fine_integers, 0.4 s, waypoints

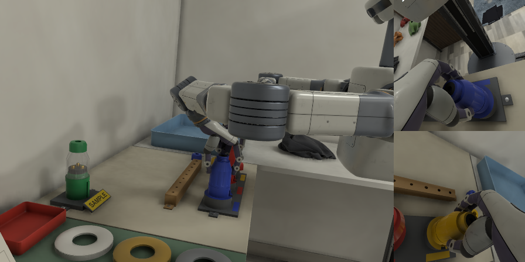R 448 -145 887, 1 1 -100, 88 -48 1, 50, tips 14 14 124, 25 78 125, 7 80 126, -10 43 56, -22 42 51. L 452 91 887, -1 0 -100, 94 34 -1, 49, tips 17 -14 124, 23 -79 125, 6 -77 125, -10 -43 56, -22 -42 51. Camera 374 938 1171, 17 -96 -21, -98 -20 9
44836,-14510,88657,-27056,-15955,-175,4974,1351,1417,12439,2453,7815,12550,650,7967,12570,-990,4321,5613,-2174,4151,5095,45193,9122,88729,-17958,-25671,73,4950,1733,-1367,12440,2310,-7932,12549,552,-7701,12546,-1001,-4273,5591,-2193,-4189,5075

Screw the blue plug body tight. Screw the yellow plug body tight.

44793,-14570,88645,-28663,-12792,-72,3547,1953,2302,12412,2251,7360,12536,519,7359,12465,-1063,4272,5618,-2142,4150,5079,45078,9293,88718,-18146,-25508,38,3532,1012,-2644,12236,2421,-7241,12454,750,-7215,12447,-1011,-4286,5567,-2163,-4216,5152
